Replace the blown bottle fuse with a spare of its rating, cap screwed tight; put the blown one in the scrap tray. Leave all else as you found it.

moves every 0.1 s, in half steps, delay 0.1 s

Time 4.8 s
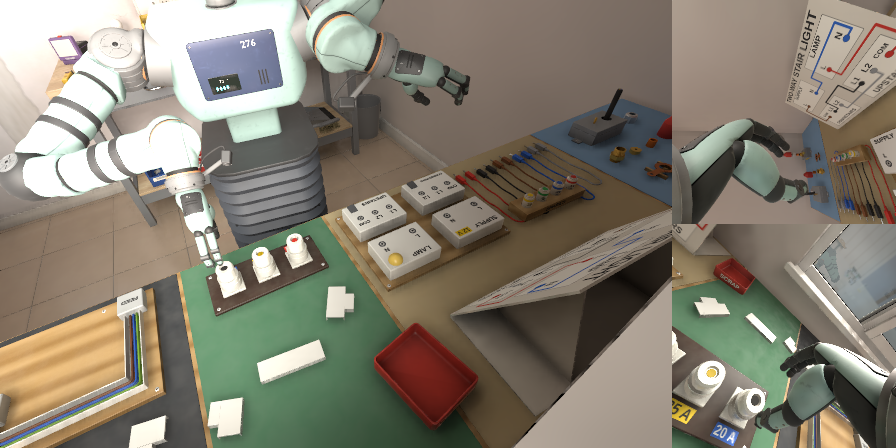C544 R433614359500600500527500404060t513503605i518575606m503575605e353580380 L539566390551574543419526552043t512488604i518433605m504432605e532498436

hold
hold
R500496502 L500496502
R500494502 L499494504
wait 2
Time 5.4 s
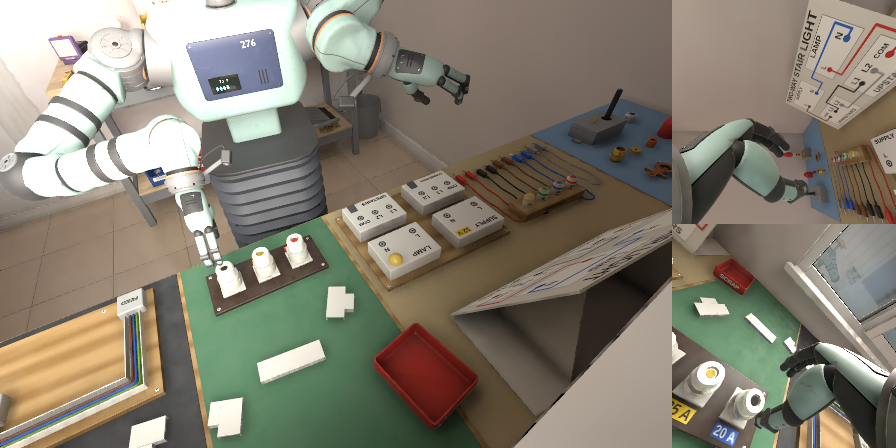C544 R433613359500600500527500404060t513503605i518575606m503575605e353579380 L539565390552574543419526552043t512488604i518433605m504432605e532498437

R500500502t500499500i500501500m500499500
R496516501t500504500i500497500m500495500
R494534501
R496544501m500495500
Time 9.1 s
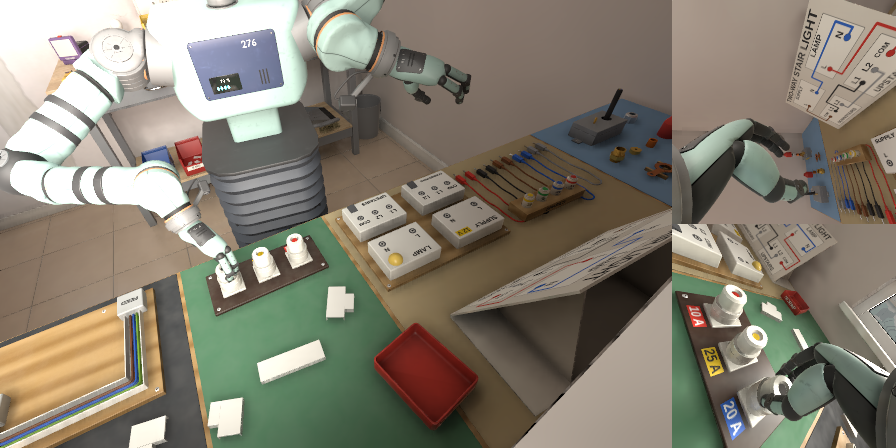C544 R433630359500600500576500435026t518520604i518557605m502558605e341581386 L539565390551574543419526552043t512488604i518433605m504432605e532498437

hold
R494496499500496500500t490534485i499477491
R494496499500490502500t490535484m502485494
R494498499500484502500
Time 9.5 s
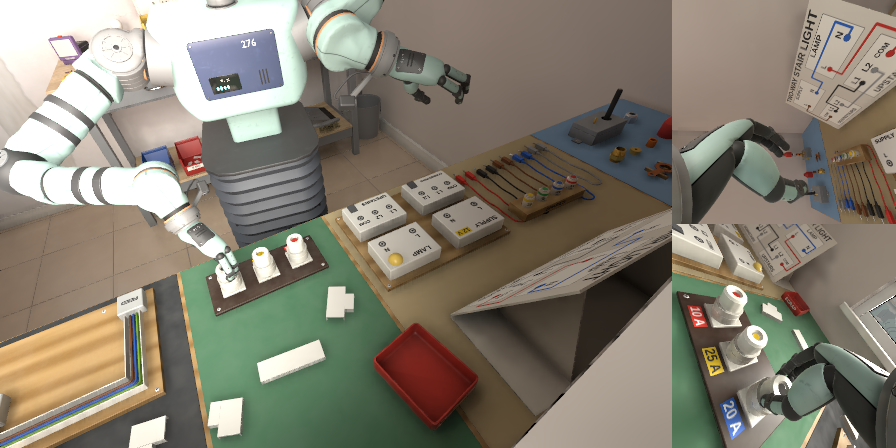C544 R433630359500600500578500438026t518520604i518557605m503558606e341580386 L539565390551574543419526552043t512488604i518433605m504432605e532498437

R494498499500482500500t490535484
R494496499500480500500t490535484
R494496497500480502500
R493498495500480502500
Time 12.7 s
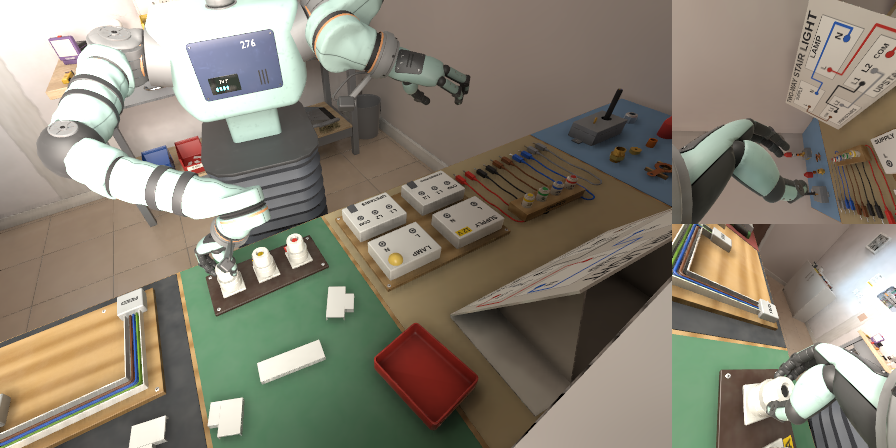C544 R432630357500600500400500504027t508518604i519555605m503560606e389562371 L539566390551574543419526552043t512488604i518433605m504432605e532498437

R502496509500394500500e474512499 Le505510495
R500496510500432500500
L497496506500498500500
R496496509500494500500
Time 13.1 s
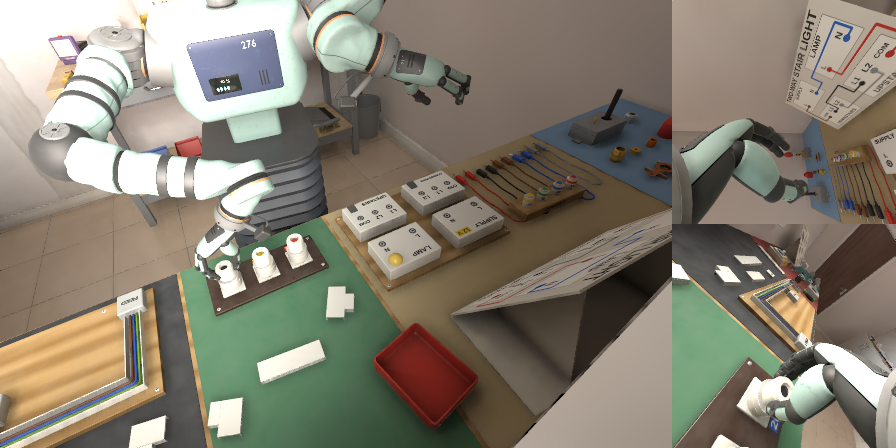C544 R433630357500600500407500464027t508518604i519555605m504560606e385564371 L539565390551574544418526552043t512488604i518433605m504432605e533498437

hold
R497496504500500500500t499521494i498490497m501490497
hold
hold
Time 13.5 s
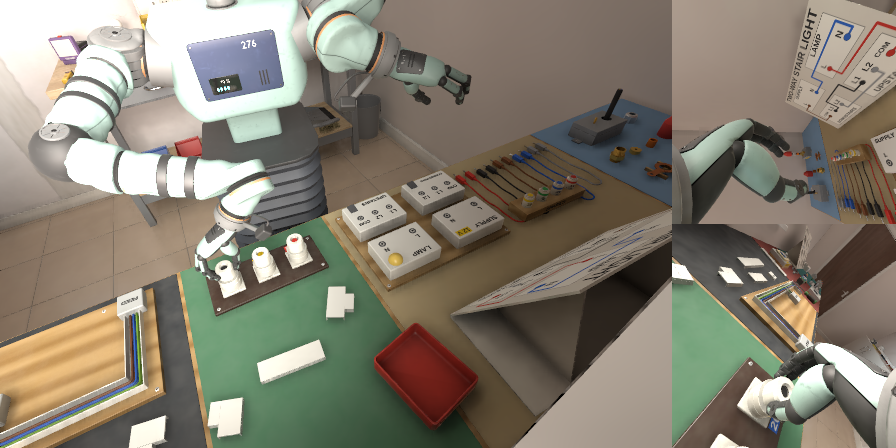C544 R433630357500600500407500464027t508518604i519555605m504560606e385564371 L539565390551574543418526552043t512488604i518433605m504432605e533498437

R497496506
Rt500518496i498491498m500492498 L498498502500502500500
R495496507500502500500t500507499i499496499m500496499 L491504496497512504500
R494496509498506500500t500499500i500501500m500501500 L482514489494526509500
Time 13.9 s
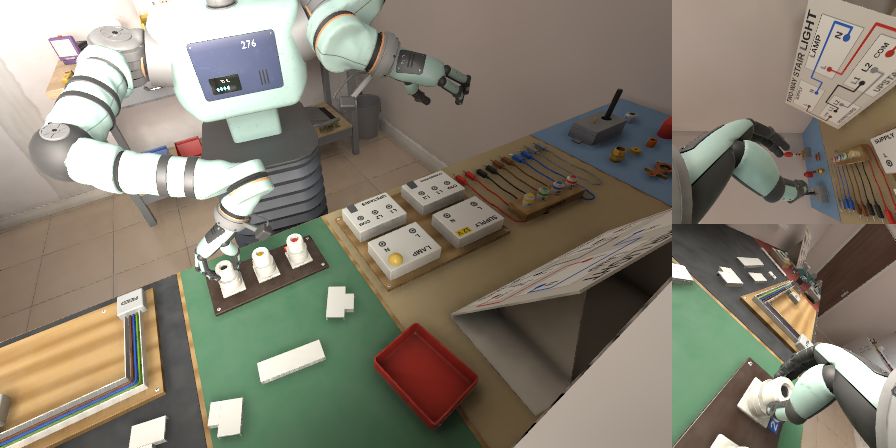C544 R432630357500600500406500465029t508517604i519555605m504560606e385564371 L538567389552576539422525557043t512488604i518433605m504432605e534499437

R494498509498514500500 L467526482491544517500
R497498508500524500500t499499500i500502500m500502500 L453536479490558523500
R497498506500548500500t499499500i500502500m500503500 L442542481491566527500
R497498504500576500500t499497500i500504500m500505500 L435546486493568527500
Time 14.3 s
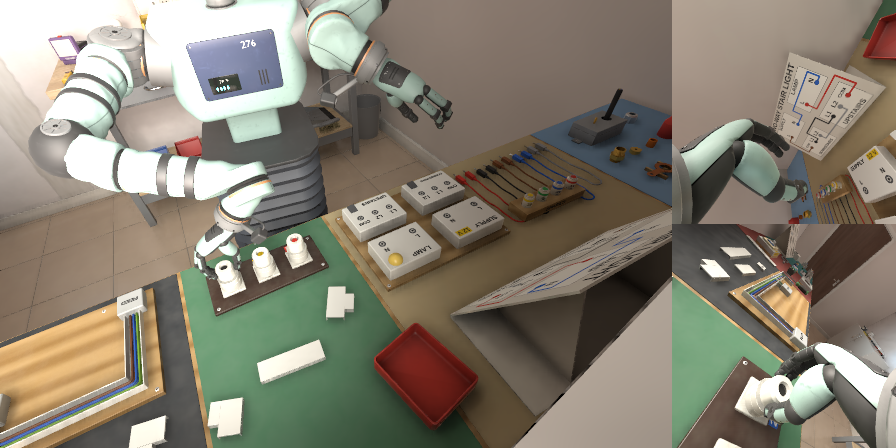C544 R432630358500600500401500485033t508514604i520558605m504562606e388561371 L529574384551585515445519581043t512488604i518433605m504432605e545509440

R498496502500596500500t502495500i499509500m500506500 L432546492495568530500
R498496500500608500500t503497500i498509500m500504500 L427546497499570530500
R496496501500612498500t504499500i499505500m500502499 L426546503505570529500
R495498503500612498500i499501500m500500499 L425546509507568530500
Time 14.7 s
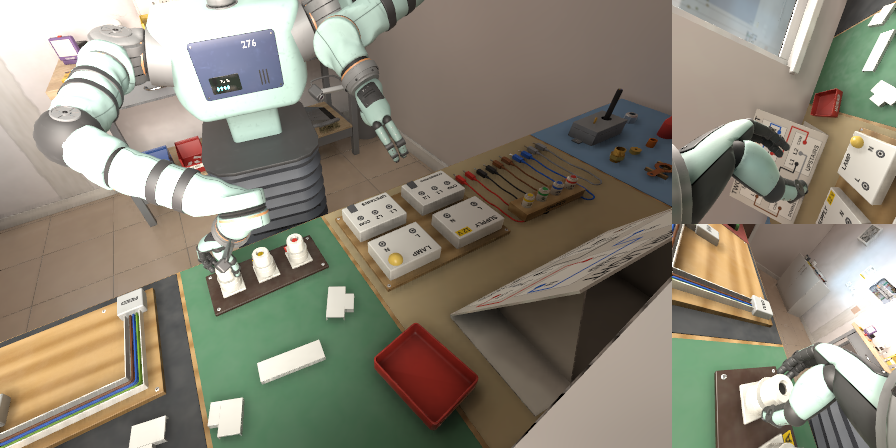C544 R432630359500600500427500568044t511511604i518567605m504567606e390558370 L512587382530595492494510599043t512488604i518432605m504432605e556521446

R495498503500612500500 L424546515509568528500
R495496503500614500500t501501500 L423546520513568527500
R495496503500614498500e423520500 L426546529518564526500
R495498503500612498500e405534507 L431544534518560524500
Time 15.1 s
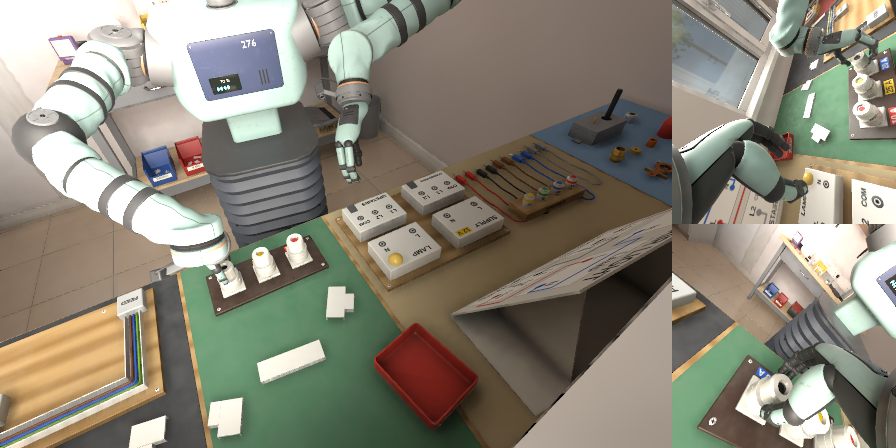C544 R432630359499600500494500600043t512512604i518567605m504567605e378559370 L497596386510599492535504593043t512488604i518432605m504432605e560529449

R495498503500612498500 L443534532515550517500
R497498504498614498500 L458524529512536512500
R497498504498614500500 L476512520507520507500
R499498504498612498500e418480524
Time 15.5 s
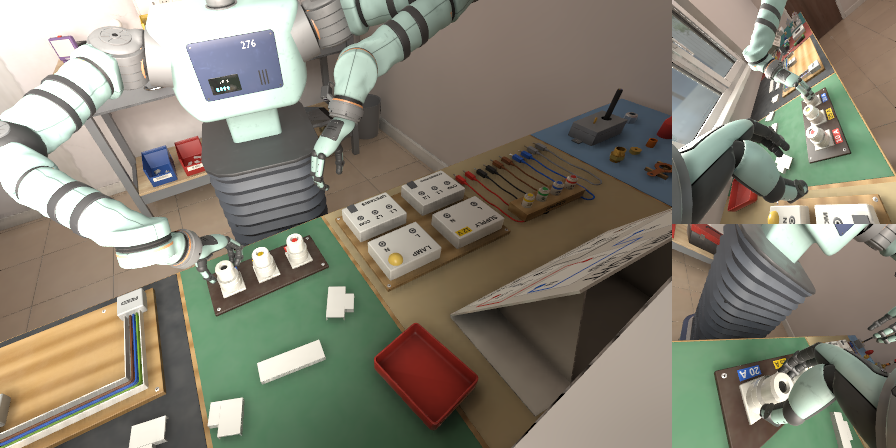C544 R431630359498600500579501561042t512512604i518567605m504567605e357561374 L487602392500600499560501580043t512488604i518432605m504432605e560532447

R501496504498610498500
R499498504498606500500
R499498504498592498500
R503494507499574496500
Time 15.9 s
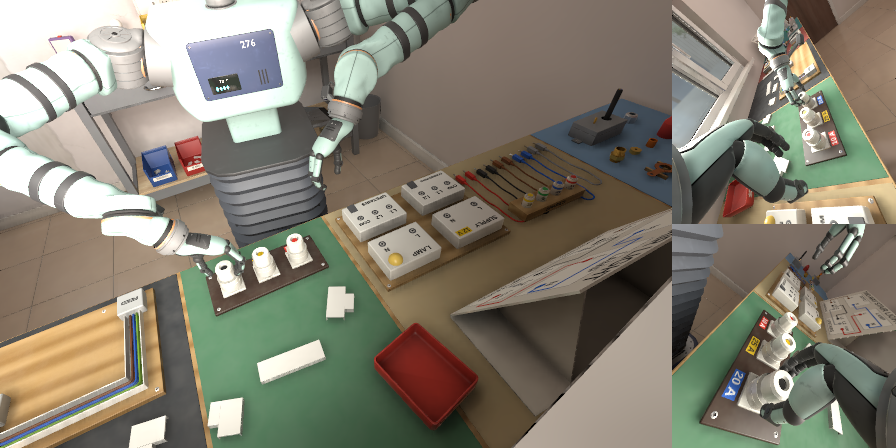C544 R431630359499600499600501491042t512512604i518567605m504567605e348550377 L488602392500600499560501580043t512488604i518432605m504432605e560532447

R504494509500562498500e487502506 L500498502
R503498507500562498500e473558513
R500498500500582500500e474592518
R498496498498604500500
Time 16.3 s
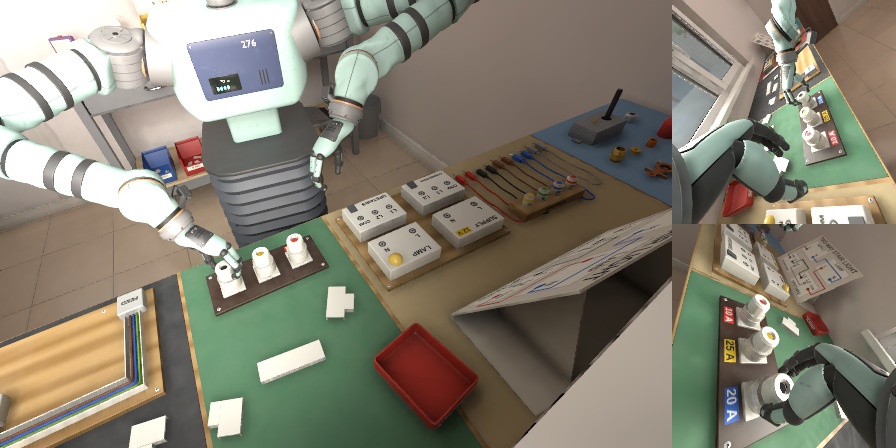C544 R432630360499600501585502448042t512512604i518567605m504567605e344559379 L488602392500600499560501580043t512488604i518432605m504432605e560532447

R500496498496614499500
R504496499496610497500
R504494499496572499500
R502496502498528502500
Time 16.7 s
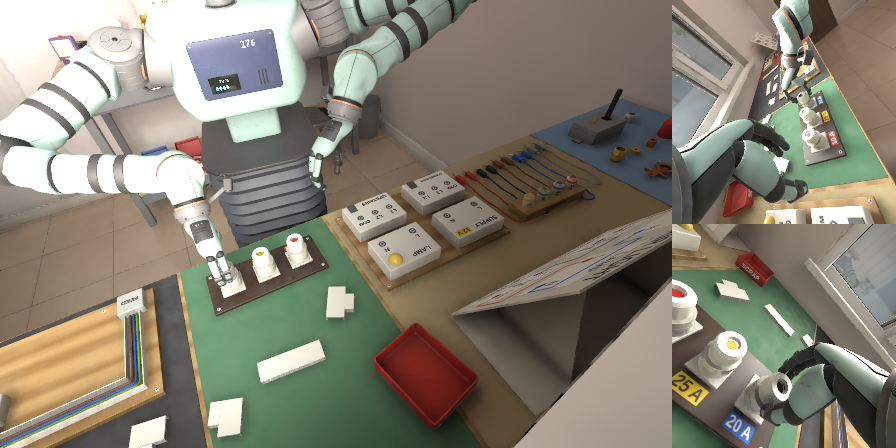C544 R433629359500600499527499404042t512512604i518567605m504567605e352570377 L488602392500600499560501580043t512488604i518432605m504432605e560532447

hold
hold
hold
hold
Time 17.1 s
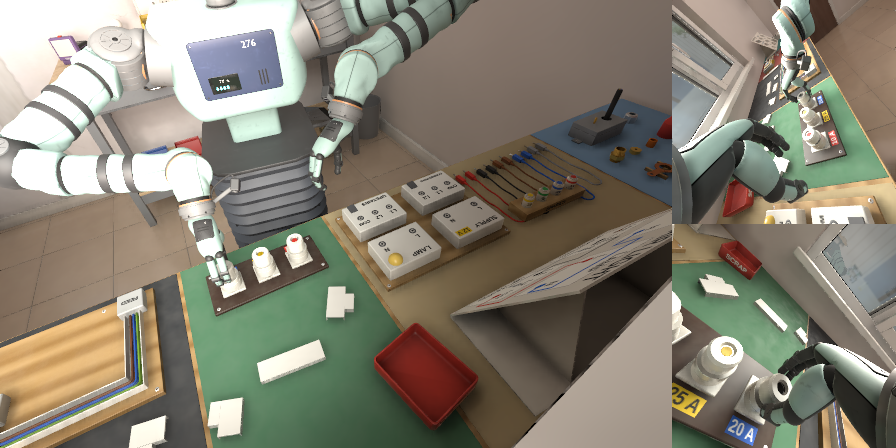C544 R432630359500600499526500403042t512512604i518567605m504567605e353571377 L487602392500600499560501580043t512488604i518432605m504432605e560532447

Rt500505500i500495500m500495500
R500498502500498500500
R498498502500496500500t500505500i500495500m500495500
R498496502500494500500t500504500i500495500m500495500
R500496502500490500500t500499500i500495500m500495500
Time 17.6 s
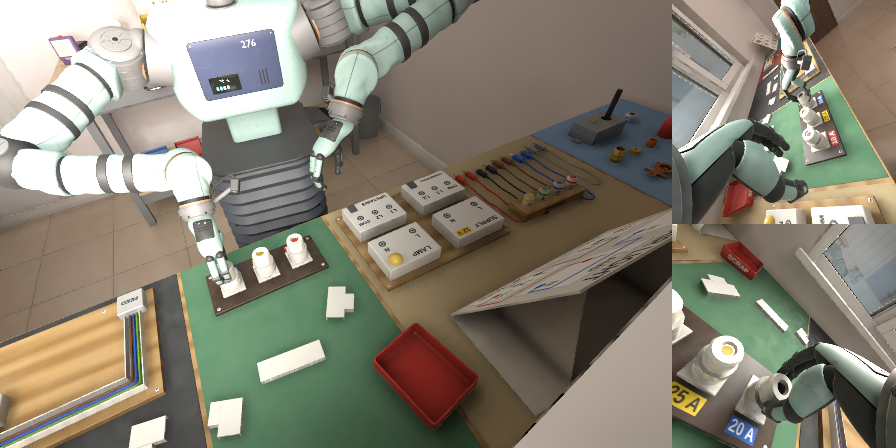C544 R432630359500600500529500404033t513516605i518561605m504561605e352570377 L488602392500600499560501580043t512488604i518432605m504432605e560532447

R500498502500480500500i500499500m500495500
R500498502500460500500t500505499i500497499m500499499
R497498504500440500500t500515497i500493498m500498499
R497498506502418500500t501517497i500491498e462458509
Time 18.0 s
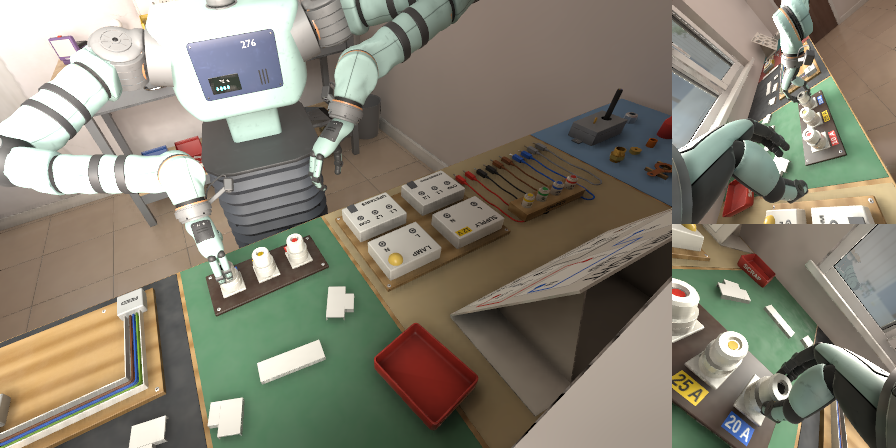C544 R432630359499600500549500413031t513516604i518560605m504559605e347568379 L488602392500600499560501580043t512488604i518432605m504432605e560532447

R497496506502402500500t500517497i500490498m500496499
R497496504502406498500t501516496i499487497m500494498
R497496504502418498500t501517495i499485496m500492497e512436488
R496496501500426500500
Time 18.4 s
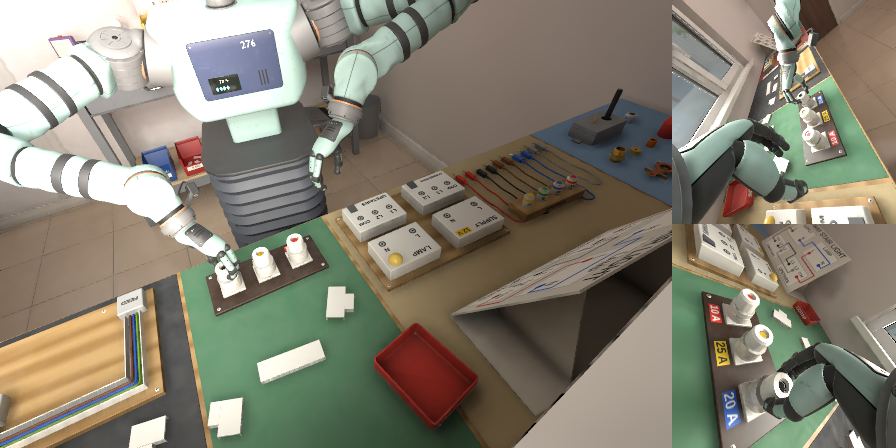C544 R432630359499600500593501463029t512520604i518561605m503561605e344555378 L487602392500600499560501580043t512488604i518432605m504432605e560532447

R498496500498426500500e513504494
R498496502500422500500m501493498
R495496503502414500500
R495496503502404500500
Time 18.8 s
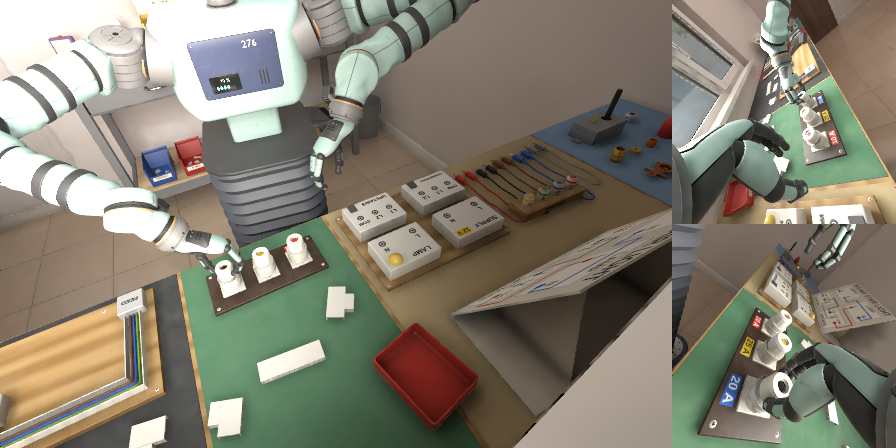C544 R432630359499600499598501520029t513519604i517561605m503560605e348559377 L488602392500600499560501580043t512488604i518432605m504432605e560532447

R495496503500396500500
R495496503500392500500
R496496501500390502500
R496496501500392502500
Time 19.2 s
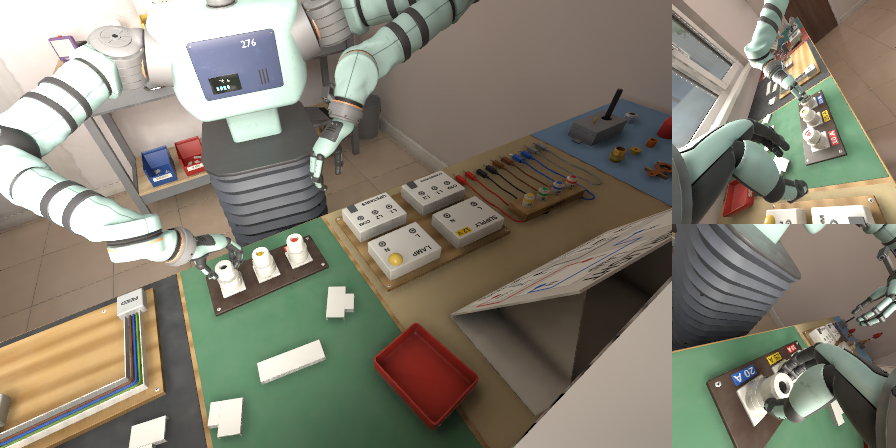C544 R432630359500600500546500589029t511519604i517561605m503560605e364565373 L488602392500600499560501580043t512488604i518432605m504432605e560532447

R496496501500394502500t503515496i500487497m500493498e592494486
R496496501500394502500t503513498i500489498m500495499
R496494501498392502500t503512498i500490498
R496496499498394502500t502514497
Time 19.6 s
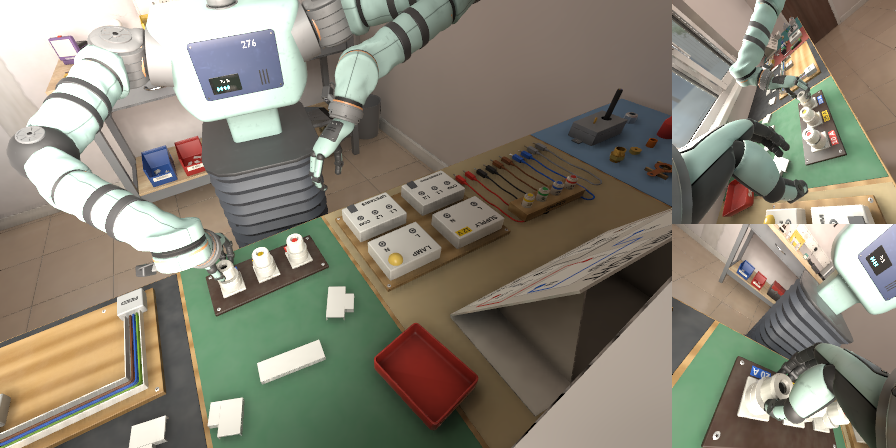C544 R432629359500600500477500597029t512518604i518560605m503560605e381564371 L488602392500600499560501580043t512488604i518432605m504432605e560532447

R496496499498394502500e553488502
R496496499500394500500t502513497
R496496499500394500500t502514497
R498496500498394502500t503517496i499489497m501495498e508490499
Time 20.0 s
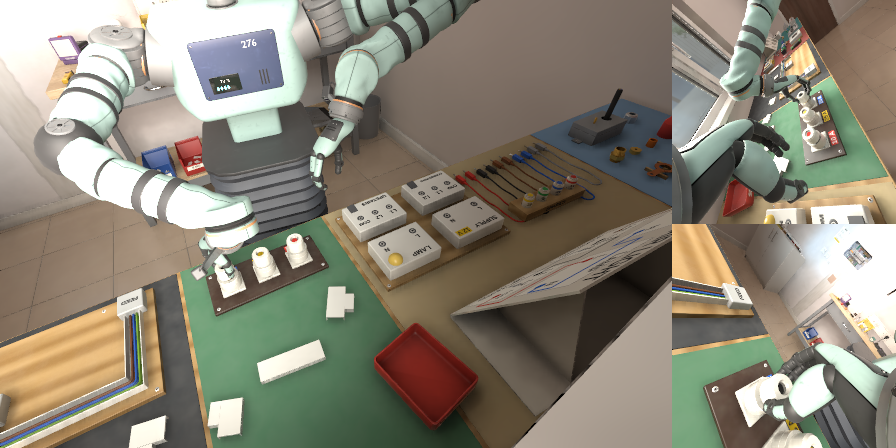C544 R432629359500600500414500551030t512518604i518560605m503559605e389563371 L488602392500600499560501580043t512488604i518432605m504432605e560532447

R498496500498396502500t502515497i499491498m501496499e496490497
R498496500500394500500t502517496i500489497e480502498
R498496500500414500500t502519495i500488497m500495498
R496496499500458500500t503520495i500487497m500494498
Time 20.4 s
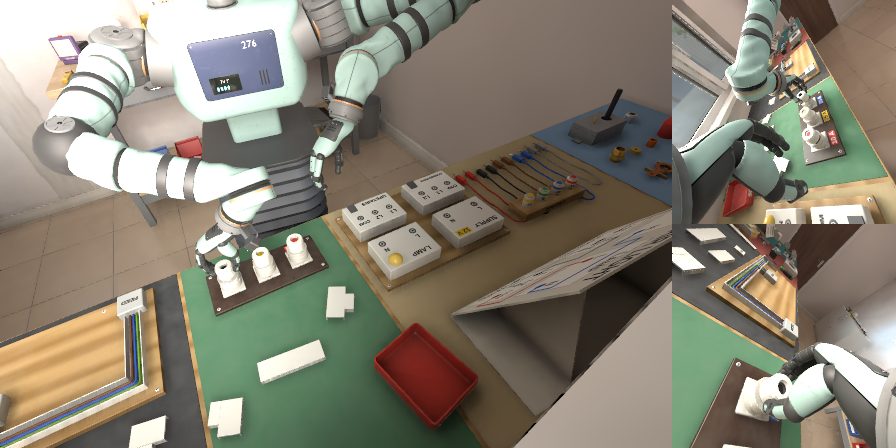C544 R432629359500600500403500474029t512518604i517559605m504559605e385563371 L488602392500600499560501580043t512488604i518432605m504432605e560532447

hold
R498496500
hold
R498498502500500500500
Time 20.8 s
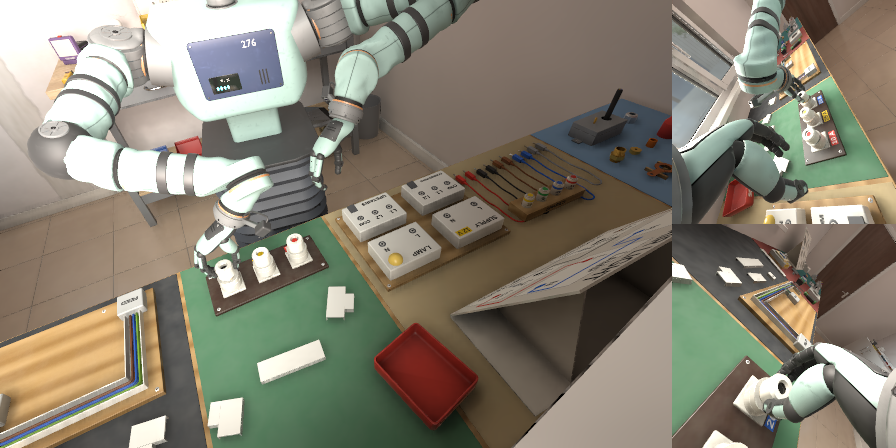C544 R432629359499600500407499463029t512518604i517559605m503559605e385563371 L488602392500600499560501580043t512488604i518432605m504432605e560532447

hold
hold
hold
R498498502500500500500
hold
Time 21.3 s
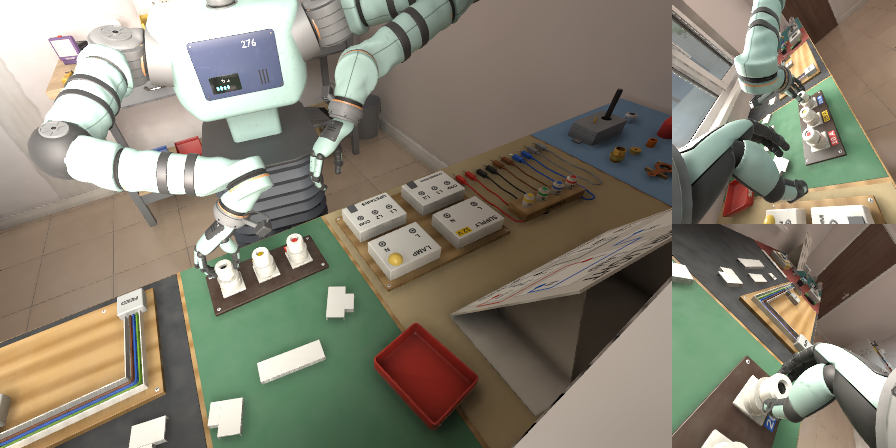C544 R432629359499600500408499461029t513518604i517559605m503559605e385564371 L488602392500600499560501580043t512488604i518432605m504432605e560532447

hold
hold
R498498502500500500500
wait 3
R498496500500506498500t501517496i500489497m501496499
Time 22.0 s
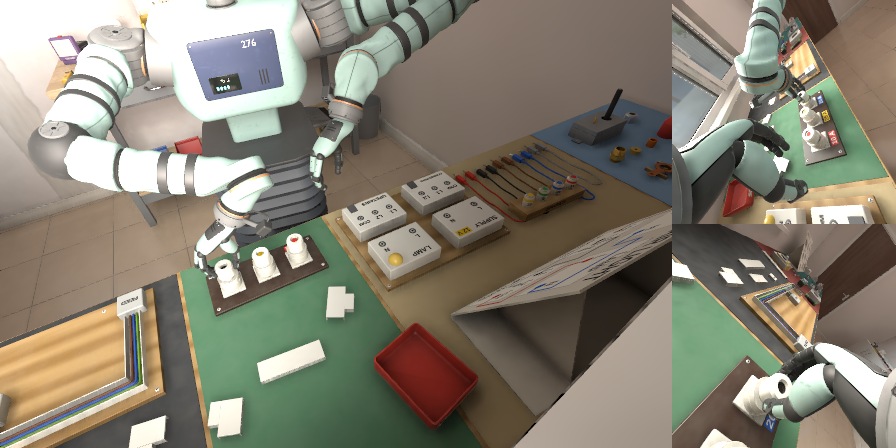C544 R432629359499600500408499462029t513518604i518559605m503559605e385564371 L488602392500600499560501580043t512488604i518432605m504432605e560532447

R498496500498512498500t500507499i500495499m500498500
R498496500498520500500t501500500i500501500m500501500
R498496500500530500500t501499500
R498496500500554500500t501499500i500502500m500502500
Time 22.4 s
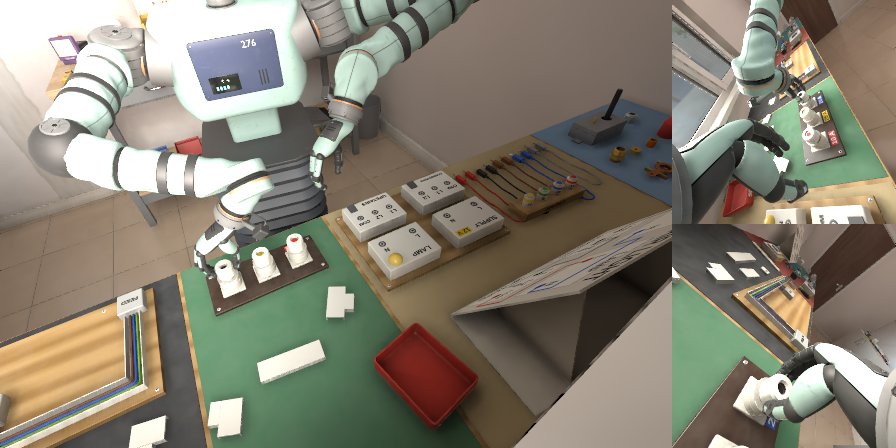C544 R432629359500600500403500476032t512516605i518561606m503560605e387562371 L488602392500600499560501580043t512488604i518432605m504432605e560532447

R496498501500580500500t501498500i500502500m500502500
R496496501500596498500t501496500i500505500m500505500
R498496502500602498500t501495500i500505500m500505500
R495496503500604500500t500497500
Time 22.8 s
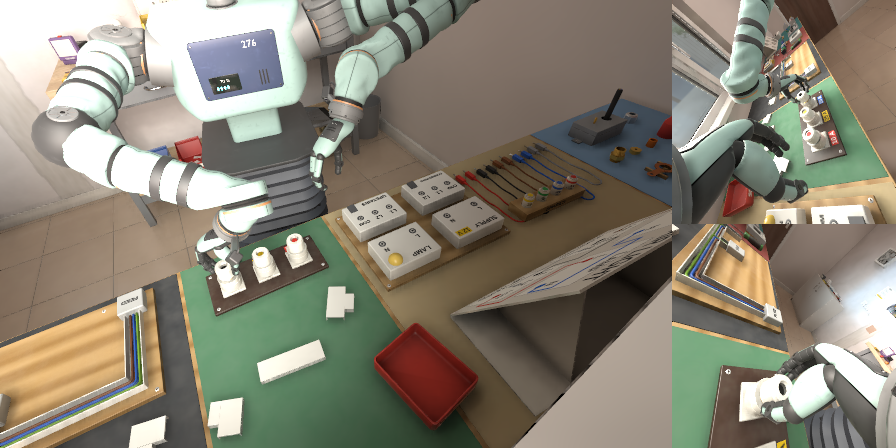C544 R432629359500600500415500552041t513512605i518565606m503565605e391557370 L488602392500600499560501580043t512488604i518432605m504432605e560532447

R495496503500606500500t500499500
R496496501500606500500t500501500
R495498503500606498500
R497498504500606498500e429520499
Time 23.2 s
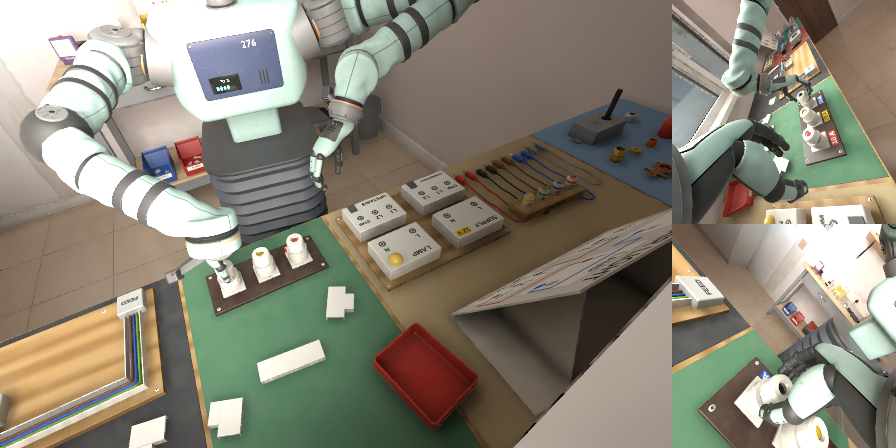C544 R432629359499600500470500595042t513512605i518566605m503566605e383557370 L488602392500600499560501580043t512488604i518432605m504432605e560532447

R497498504500604498500e416534505
R495498503500606500500
R497498504498606500500
R499498504498606498500
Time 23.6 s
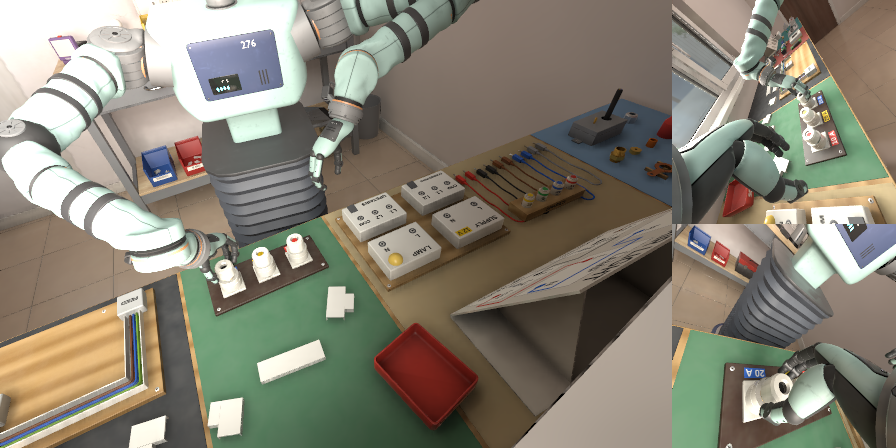C544 R432629359499600500548501588042t513512605i518566605m503566605e365561372 L488602392500600499560501580043t512488604i518432605m504432605e560532447

R499498504498606498500
R499496504498606498500e427474523
R499496504498602498500
R499498504498586498500
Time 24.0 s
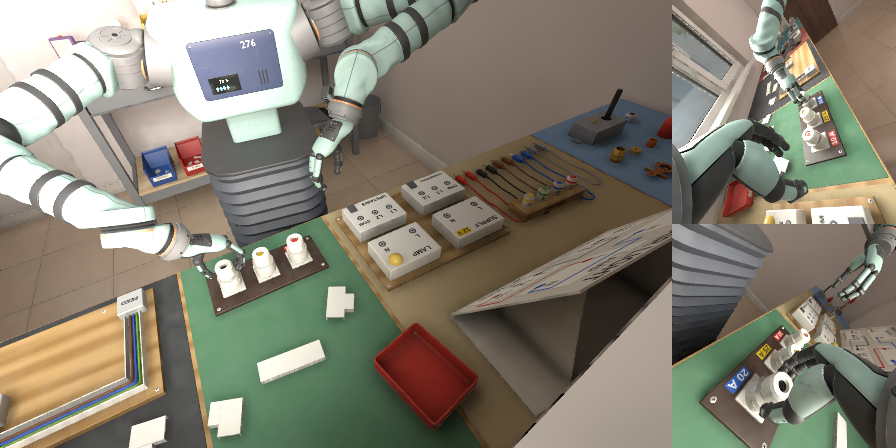C544 R431629359499600500598501518042t513512605i518566605m503566605e349555376 L487602392500600499560501580043t512488604i518432605m504432605e560532447

R501498504498570498500
R501496504500562500500
R502496509502564500500e491498504
R503498507500570498500e471552513
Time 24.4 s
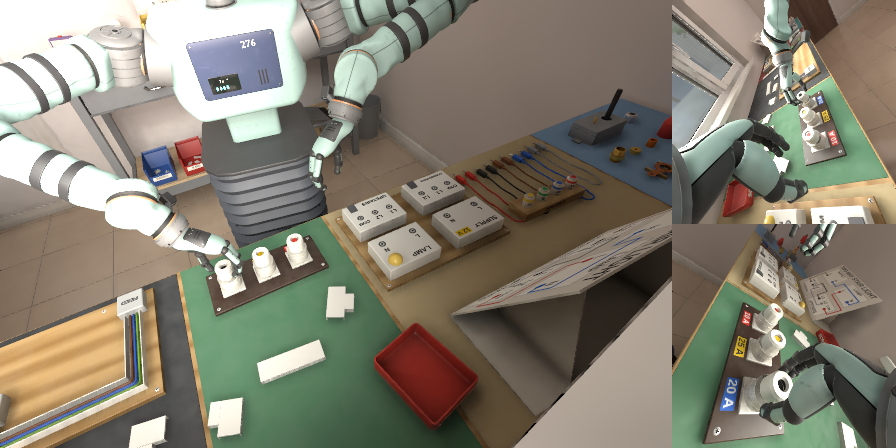C544 R432629360498600501597502476042t513512605i518566605m503566605e347549377 L488602392500600499560501580043t512488604i518432605m504432605e560532447

R500496500498574498500
R498496498498586500500
R502496498498598500500
R504496499496574497500
